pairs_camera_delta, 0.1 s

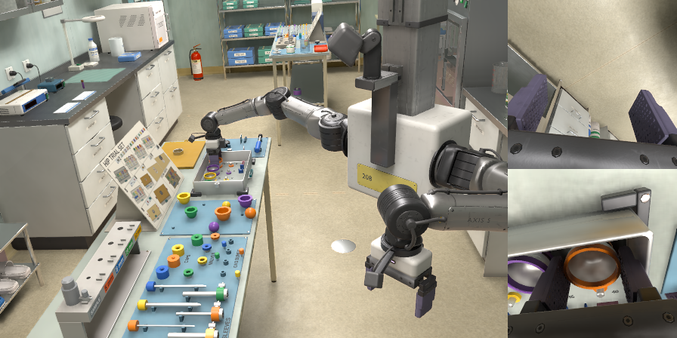R -164 -41 2113, 8 91 42, 10 -42 90, 57. L 265 228 895, 8 91 42, -63 -28 73, 94. Base. Camera 864, -8 -91 -42

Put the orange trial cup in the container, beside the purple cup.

R: position x=-3 y=-16 z=-13 grip=+15 | L: position x=+0 y=+0 z=+0 | base forward=+0 left=+0 turn_left=+0.0
